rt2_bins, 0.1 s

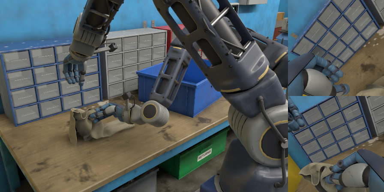R 725 217 1009, 45 86 -25, 88 -47 -1, 0, tips 13 38 105, 24 42 105, 4 40 106, -11 38 102. L 767 239 1125, 10 -4 -99, -99 -6 -10, 15, tips 13 -26 105, 18 -54 105, 3 -54 105, -10 -52 101. Camera 27 586 1393, 71 -60 -38, -65 -76 0

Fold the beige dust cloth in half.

0 129 121 136 116 131 129 255 128 128 128 128 128 128 128 128 128 128 128 128 126 134 129 120 127 128 179 128 130 128 128 127 128 128 127 128 128 127 128
